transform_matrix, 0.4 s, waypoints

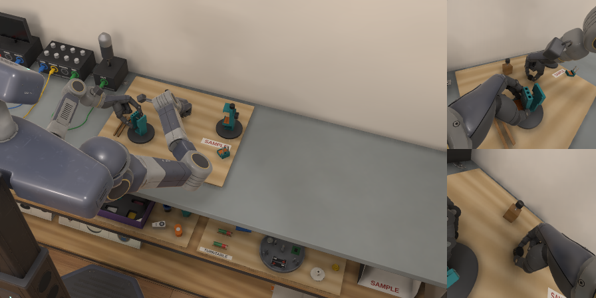R 636 -159 843, 0 0 -100, 100 0 0, 9, tips 15 30 124, 16 64 125, 6 44 70, -9 40 62, -21 40 56. L 549 -35 884, -24 -66 -71, -94 35 0, 28, tips 15 -25 124, 25 -66 125, 5 -68 125, -10 -43 56, -22 -42 51. Base. Camera -529 -680 2255, 60 17 -78, 31 -95 3
right matrix: -0.003 1.000 -0.001 0.636 1.000 0.003 -0.002 -0.159 -0.002 -0.001 -1.000 0.843; gripper: 0.009; thumb: 0.015 0.030 0.124; index: 0.016 0.064 0.125; middle: 0.006 0.044 0.070; ring: -0.009 0.040 0.062; little: -0.021 0.040 0.056
left matrix: -0.248 -0.938 -0.244 0.549 -0.669 0.348 -0.658 -0.035 0.701 0.000 -0.713 0.884; gripper: 0.028; thumb: 0.015 -0.025 0.124; index: 0.025 -0.066 0.125; middle: 0.005 -0.068 0.125; ring: -0.010 -0.043 0.056; little: -0.022 -0.042 0.051
base: 0.000 0.000 0.000

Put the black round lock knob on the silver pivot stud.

right matrix: -0.003 1.000 -0.001 0.636 1.000 0.003 -0.002 -0.159 -0.002 -0.002 -1.000 0.850; gripper: 0.000; thumb: 0.017 0.047 0.118; index: 0.018 0.048 0.120; middle: 0.006 0.044 0.065; ring: -0.010 0.040 0.057; little: -0.021 0.040 0.053
left matrix: -0.248 -0.938 -0.244 0.549 -0.668 0.348 -0.658 -0.035 0.701 0.000 -0.713 0.884; gripper: 0.013; thumb: 0.016 -0.046 0.118; index: 0.023 -0.057 0.122; middle: 0.005 -0.058 0.122
